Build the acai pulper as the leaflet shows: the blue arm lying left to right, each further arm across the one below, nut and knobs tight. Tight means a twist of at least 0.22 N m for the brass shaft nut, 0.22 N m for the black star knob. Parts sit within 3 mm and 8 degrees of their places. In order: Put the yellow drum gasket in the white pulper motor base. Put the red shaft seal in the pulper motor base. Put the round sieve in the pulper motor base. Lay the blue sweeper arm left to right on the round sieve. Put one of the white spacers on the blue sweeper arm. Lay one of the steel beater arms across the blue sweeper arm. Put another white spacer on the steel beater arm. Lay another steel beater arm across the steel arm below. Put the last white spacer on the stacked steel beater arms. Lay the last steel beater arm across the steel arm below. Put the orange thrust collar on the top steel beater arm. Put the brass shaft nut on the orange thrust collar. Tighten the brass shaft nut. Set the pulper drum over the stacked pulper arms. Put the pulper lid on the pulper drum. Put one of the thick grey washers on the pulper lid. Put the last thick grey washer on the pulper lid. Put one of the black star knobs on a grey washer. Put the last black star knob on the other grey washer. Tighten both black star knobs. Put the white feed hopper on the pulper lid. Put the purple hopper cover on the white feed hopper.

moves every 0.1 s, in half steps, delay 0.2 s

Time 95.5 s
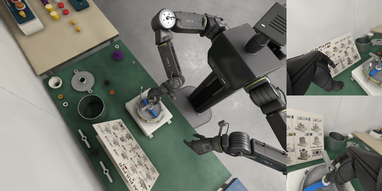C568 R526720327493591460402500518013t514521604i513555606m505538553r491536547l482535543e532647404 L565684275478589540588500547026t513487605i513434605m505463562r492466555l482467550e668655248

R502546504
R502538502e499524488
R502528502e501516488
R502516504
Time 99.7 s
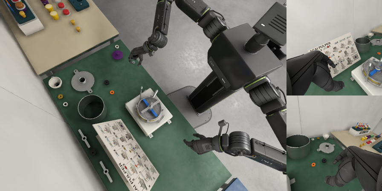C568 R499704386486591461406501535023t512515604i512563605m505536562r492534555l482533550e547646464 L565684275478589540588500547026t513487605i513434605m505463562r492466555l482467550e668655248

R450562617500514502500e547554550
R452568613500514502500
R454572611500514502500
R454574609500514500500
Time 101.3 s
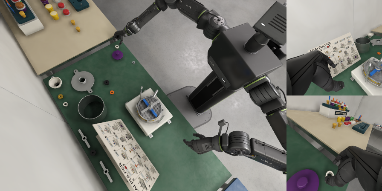C568 R466754460476591467421501561023t512515604i512563605m505536562r492534556l482533550e554669474 L565684275479589540588500547026t513487605i513434605m505463562r492466555l482467550e668654248

hold
hold
hold
R500508498t500501500
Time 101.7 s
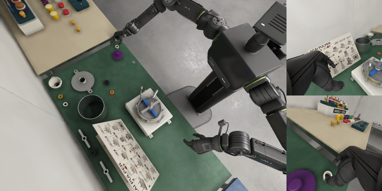C568 R465756461476591468421501562023t512515604i512563605m505536562r492534556l482533550e553670473 L565684275479589540588500547026t513487605i513434605m505463562r492466555l482467550e668654248

R500520498
R500532498
R502538498
R502538500
R502534498
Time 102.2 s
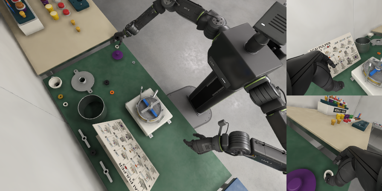C568 R465758460476591468421501562022t513515604i512563605m505536562r492534556l482533550e551671471 L565684275479589540588500547026t513487605i513434605m505463562r492466555l482467550e668654248

R502528500
R502522500
R504514500
hold
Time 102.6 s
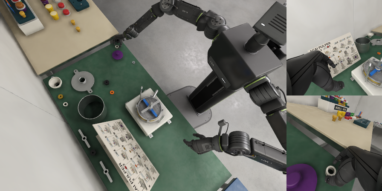C568 R465765460476591468421501562022t513515604i512563605m505536562r492534556l482533550e549676468 L565684275479589540588500547026t513487605i513434605m505463562r492466555l482467550e668654248

hold
hold
hold
Rt499504500i500496500
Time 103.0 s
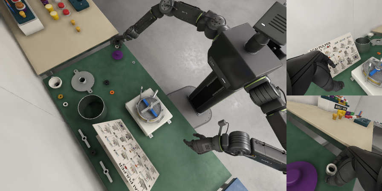C568 R465767460476591468421501562021t513516604i512563605m505536562r492534556l482533550e549677468 L565684275479589540588500547026t513487605i513434605m505463562r492466555l482467550e668654248

hold
Rt500505500
Rt500505500i500496500
Rt500505500i500496500
Rt499505500
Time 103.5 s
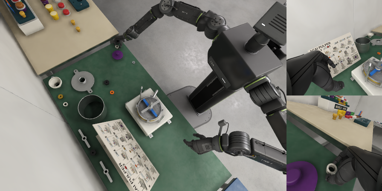C568 R465767460476591468421501562016t513520605i513559605m505536562r492534556l482533550e549677468 L565684275479589540588500547026t513487605i513434605m505463562r492466555l482467550e668654248

R500488498t499505500i500496500
R501468494t500505499
R510444477t501508498i502491498m500500498r500500498l501500498
R524426454t501506498i501492498m500500497
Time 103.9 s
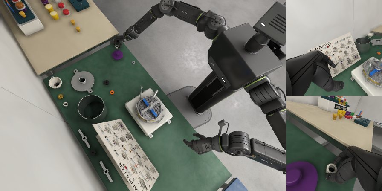C568 R465765460476592468421501562012t513522605i512558606m505536562r492534556l482533550e550676468 L565684275479589540588500547026t513487605i513434605m505463562r492466555l482467550e668654248

R538420428500498502500i501493498r500500497
R544422408500492500500t500507498i500493498m500500497l501500498
R547428397500486500500t501509498i501492498r500500498
R548434391500482500500t501510498i501491498m500500497r500500498l500500498
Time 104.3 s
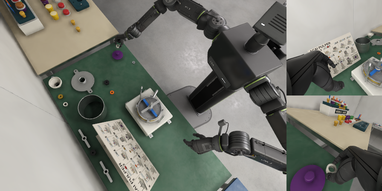C568 R470753450475592468421500561012t513522604i513557605m505536559r492534553l483533548e555669475 L565684275479589540588500547026t513487605i513434605m505463562r492466555l482467550e668654248

R550436391498480500500t501511497i502490497r500500498l500500498
R552436389498480500500t501513497i502488497m500500497r500500498
R552436389498480498500r500500498l500501498e496484500
R552438389500480498500t501513496i501487496m500500498r500500498
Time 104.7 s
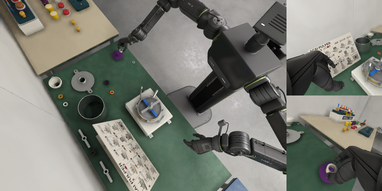C568 R478742431478591466415499552011t513523604i513557605m505536556r492534551l482533545e558667478 L565684275479589540588500547026t513487605i513434605m505463562r492466555l482467550e668654248

R550438389500480500500m500501498r500501498
R550438389500480500500
R550438389498480500500
R552436389498482498500
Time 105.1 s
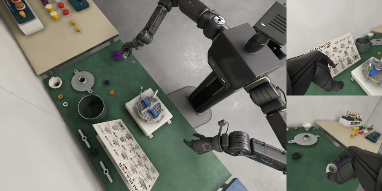C568 R486731412482592464410499543011t513523604i512556605m505537553r492534548l482534544e556665476 L565684275479589540588500547026t513487605i513434605m505463562r492466555l482467550e668654248

R552438391500482498500i502487497r500501499l500501499e461480463 Le496500500
R550438391500482500500e456476454
R550438391500480500500e453472446
R550438391500480500500
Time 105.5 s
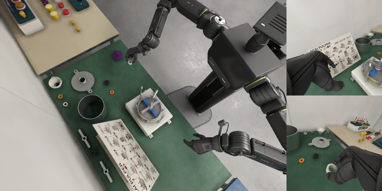C568 R494722396486592462406500534011t513523604i512557605m505537553r492535548l482534543e552663473 L565684275479589540588500547026t513487605i513434605m505463562r492466555l482467550e668654248

R550438391498480500500
R550438391498482500500
R552438391500482498500e453466420
R550436391500482498500e458448413
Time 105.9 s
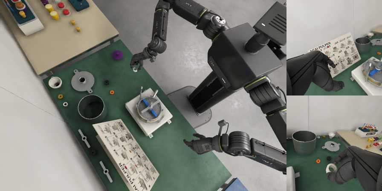C568 R504710374491591461402500522011t513523604i512557605m505537553r492535547l482535543e542658461 L565684275479589540588500547026t513487605i513434605m505463562r492466555l482467550e668654248

R550436391500480500500e466428409
R551438393498482500500e479404401
R551438393500482500500e487404399
R551438393500482500500e493422400
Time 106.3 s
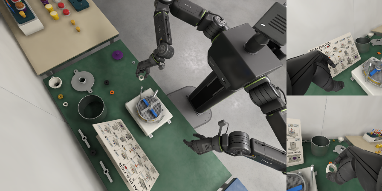C568 R511701358495592460401500513011t513523604i512557605m505537553r492535547l482535543e537651449 L565684275479589540588500547026t513487605i513434605m505463562r492466555l482467550e668655248

R551450393500482500500e493450400
R552472391498482500500e493472398
R546514404498482500500e489500405
R534562431498482500500e484532429
